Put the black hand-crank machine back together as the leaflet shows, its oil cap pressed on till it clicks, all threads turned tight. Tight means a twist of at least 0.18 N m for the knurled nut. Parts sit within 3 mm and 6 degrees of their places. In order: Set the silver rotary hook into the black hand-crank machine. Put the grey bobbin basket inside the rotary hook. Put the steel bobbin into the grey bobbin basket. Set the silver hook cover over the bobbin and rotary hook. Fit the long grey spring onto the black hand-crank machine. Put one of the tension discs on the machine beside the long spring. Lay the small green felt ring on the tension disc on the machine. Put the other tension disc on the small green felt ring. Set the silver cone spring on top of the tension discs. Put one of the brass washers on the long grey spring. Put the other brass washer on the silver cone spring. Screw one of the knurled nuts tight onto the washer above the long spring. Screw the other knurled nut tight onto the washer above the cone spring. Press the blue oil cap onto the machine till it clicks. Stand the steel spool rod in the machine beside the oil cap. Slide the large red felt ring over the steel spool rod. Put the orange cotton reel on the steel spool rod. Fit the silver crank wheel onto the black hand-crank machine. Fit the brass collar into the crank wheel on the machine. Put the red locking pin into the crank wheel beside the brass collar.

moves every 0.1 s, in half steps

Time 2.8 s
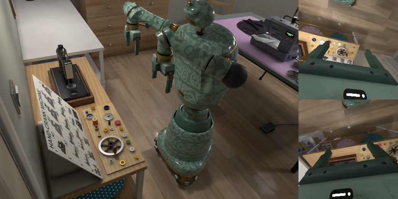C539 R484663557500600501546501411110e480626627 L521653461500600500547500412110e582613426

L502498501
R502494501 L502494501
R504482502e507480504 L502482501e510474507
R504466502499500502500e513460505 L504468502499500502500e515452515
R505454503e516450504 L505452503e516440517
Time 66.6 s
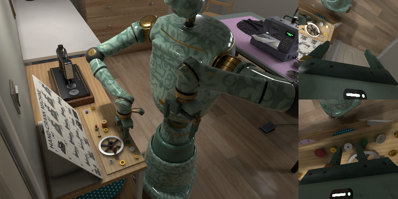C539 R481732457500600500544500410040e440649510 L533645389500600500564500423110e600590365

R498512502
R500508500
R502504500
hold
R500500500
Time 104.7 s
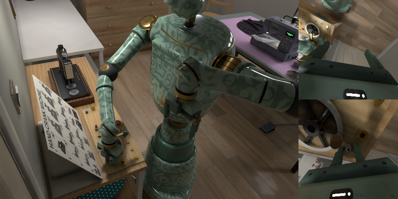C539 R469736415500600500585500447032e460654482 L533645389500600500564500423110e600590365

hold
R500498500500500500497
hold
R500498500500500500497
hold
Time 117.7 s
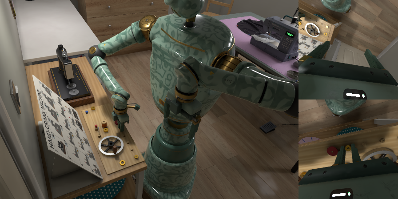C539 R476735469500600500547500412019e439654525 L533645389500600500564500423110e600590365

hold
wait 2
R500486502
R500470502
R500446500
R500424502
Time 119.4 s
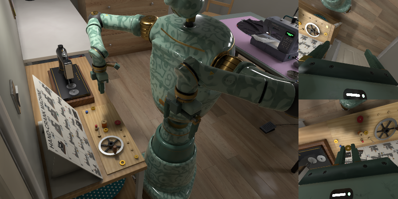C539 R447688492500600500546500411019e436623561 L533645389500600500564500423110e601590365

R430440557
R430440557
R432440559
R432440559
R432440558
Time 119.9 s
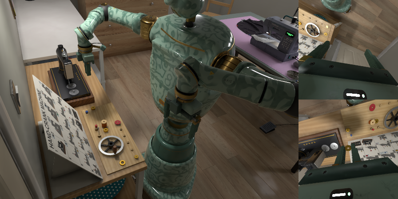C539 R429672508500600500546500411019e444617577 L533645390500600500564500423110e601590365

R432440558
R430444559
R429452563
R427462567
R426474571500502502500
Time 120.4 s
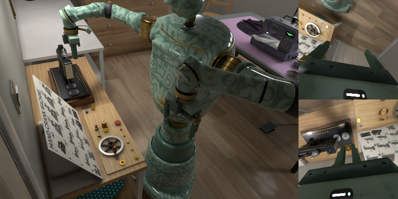C539 R410660524501600500546499411019e449615583 L533645389500600500564500423110e601590365

R426486573
R428496573
R442512559
R460526539
R479528519
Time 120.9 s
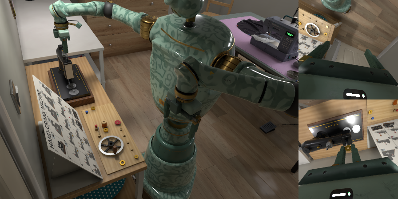C539 R395662539500600500545499411019e450615584 L533645390500600500564500423110e601590365

R491520507
R498512502
R500506500
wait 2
R502500500
hold
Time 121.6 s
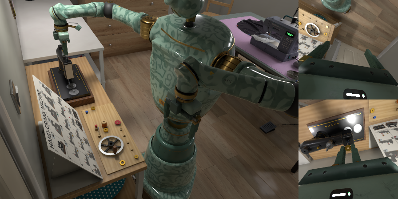C539 R394665539500600500545500411019e451616584 L533645389500600500564500423110e600590365

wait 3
R500502500
R502506500
R502510500
R502510500
R500510500
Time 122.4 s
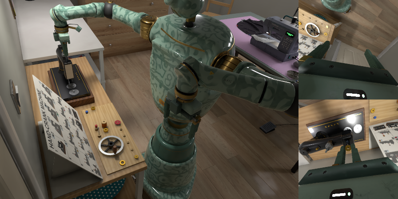C539 R395666539500600500545500411019e451616585 L533645389500600500564500423110e600590365

R500512500
R502512500
R502510502
R500510502
R500510500
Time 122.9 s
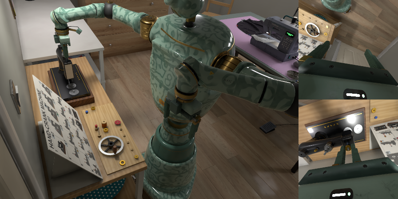C539 R394670539500600500545500411019e451616585 L533645389500600500564500423110e600590365

R502508500
R502504500
hold
hold
R502500500500500500510
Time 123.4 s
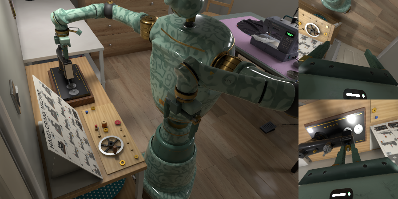C539 R395671539500600500545500411019e451616585 L533645389500600500564500423110e600590365

R502500500500500500508
R500498500500500500503
R500488500
R502474500500500500505
R511458491
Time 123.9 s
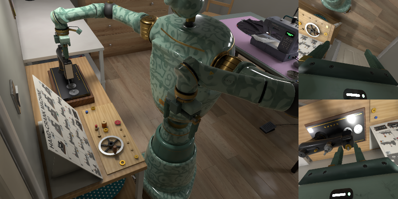C539 R395668539500600500545500411033e451616585 L533645389500600500564500423110e600590365

R525446479
R548458458
R571480439
R582498428
R582508426
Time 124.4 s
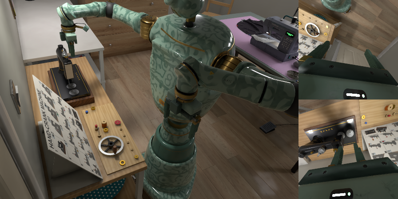C539 R406660529499600500545500411033e451615585 L533645389500600500564500423110e600590365

R578518426
R575528423e475498474
R569536420e469500464
R567542420e465502457
R565548424e463504447
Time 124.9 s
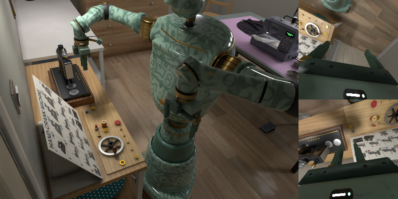C539 R428668507499600500545501411033e444616577 L533645390500600500564500423110e600590365

R565546424e462508440
R567546422498498498500
R567546422
R565546422
R565546422
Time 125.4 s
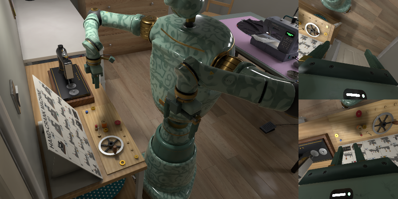C539 R445681487499600500546501411033e434619558 L533645389500600500564500423110e600590365

R567546422
R567548424500500498500
R565546422
R565546422
R565546422
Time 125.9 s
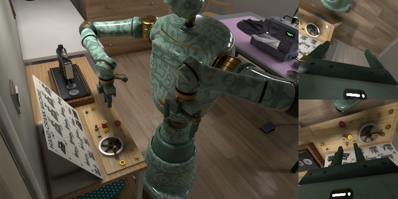C539 R462693466499600501546501411033e430626529 L533645389500600500564500423110e600590365

R565546424
R565546424
R565546422e532544409
R567548422498500498500
R567546422
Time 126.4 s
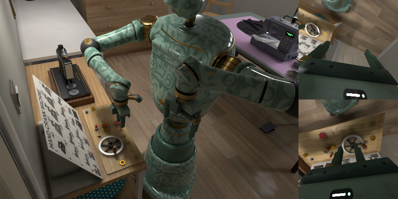C539 R477704448499600501546501411033e438636503 L533645389500600500564500423110e600590365

R565546424
R563546424
R560556427
R555564435
R538568455
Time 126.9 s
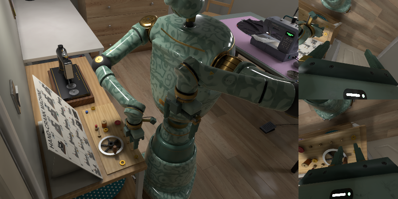C539 R495719426500600501546501411033e454647483 L533645389500600500564500423110e600590365

R519568476
R505554493
R500532498
R498518500
R500510500
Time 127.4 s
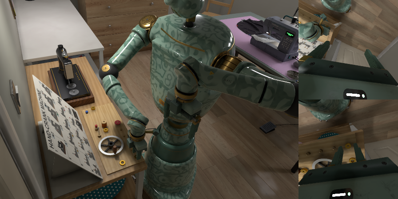C539 R498731423500600500546500411033e461654481 L533645389500600500564500423110e600590365

hold
hold
hold
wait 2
R498506502
R498514502
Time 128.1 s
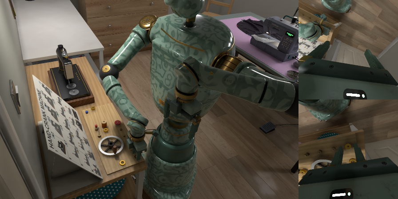C539 R497733423500600500546500411033e461655481 L533645389500600500564500423110e600590365

R500514502
R502508502
R502504502
R500502500
hold
hold
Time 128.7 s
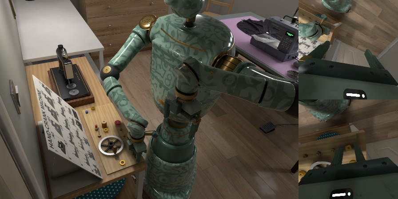C539 R498735423500600500546500411033e462656482 L533645389500600500564500423110e600590365

R500500500500500500477
hold
hold
hold
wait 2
R500486502
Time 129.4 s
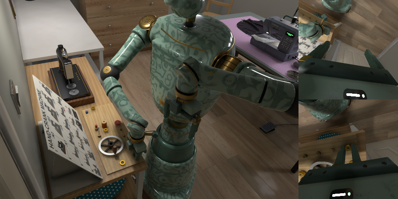C539 R497735423500600500546500411019e462656482 L533645389500600500564500423110e600590365

R500470502
R502444502
R499422504
R488410517
R473412533
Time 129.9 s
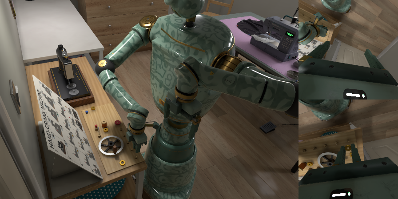C539 R496719425500600499546500411019e455647482 L533645389500600500564500423110e600590365

R455428552
R441444567
R433454576
R433458576e445470583
R433460576e452472588
